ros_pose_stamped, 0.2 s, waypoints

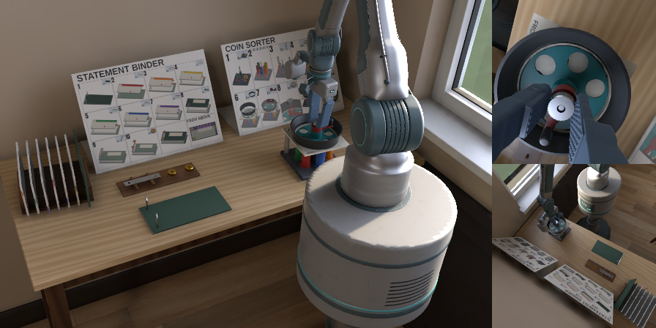R 468 -83 154, 0 0 -100, 99 17 0, 26. Base. Camera -825 689 1076, 74 -32 -59, -37 -93 3
pose: {position: {x: 0.4678, y: -0.0829, z: 0.1540}, orientation: {x: -0.645, y: -0.764, z: 0.000, w: 0.001}}
gripper: {position: 0.0262}
base: {forward: 0.0000, left: 0.0000, turn_left: 0.000}

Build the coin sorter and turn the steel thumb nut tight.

pose: {position: {x: 0.4681, y: -0.0851, z: 0.1539}, orientation: {x: -0.692, y: -0.721, z: 0.003, w: -0.002}}
gripper: {position: 0.0165}
base: {forward: 0.0001, left: -0.0001, turn_left: 0.000}
